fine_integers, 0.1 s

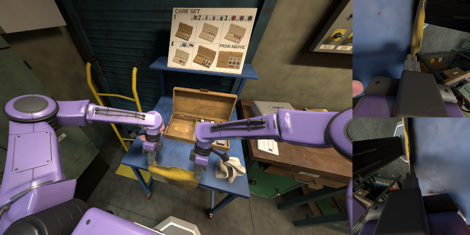R 346 -12 868, -43 0 -90, 90 2 -43, 2. L 350 209 868, -43 -1 -90, -90 -1 43, 2. Base. Camera 130 23 1411, 69 20 -69, 27 -96 0
34579,-1211,86773,-19571,-19913,4493,179,34971,20904,86786,19880,-19576,-4462,176,0,0,0

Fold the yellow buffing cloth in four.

36838,-1198,86724,-19552,-19863,4634,44,37278,20939,86627,19816,-19531,-4488,11,6,0,1
